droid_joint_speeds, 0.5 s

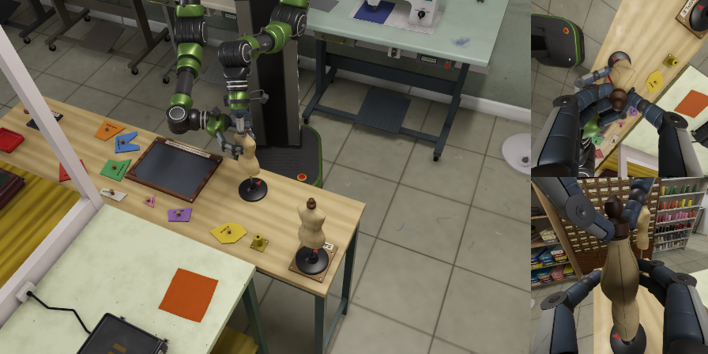R joints 2 27 52 81 -95 -5, 688 -24 240, 58 80 -17, 81 -59 0, 43, tips 0 -31 145, 12 29 147, -12 29 146. L joints -24 39 75 -17 -78 -157, 693 -20 309, 0 1 -100, 100 2 0, 19, tips 0 19 145, 12 -17 146, -12 -18 146. Torso joints 816. Base. Camera 1709 183 1338, -62 -10 -78, -5 100 -8

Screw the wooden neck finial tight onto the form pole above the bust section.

[0.00, 0.00, 0.00, 0.00, 0.00, 0.00, 0.78, 0.000, 0.000, 0.000, 0.000, 0.000, 0.000, 0.000, 0.000, 0.000, -0.08, 0.44, -0.82, -0.62, -0.84, 1.90, 0.86, 0.000, -0.001, 0.003, 0.000, 0.006, 0.001, 0.000, 0.003, 0.003, 0.000, 0.000, 0.000, 0.000]
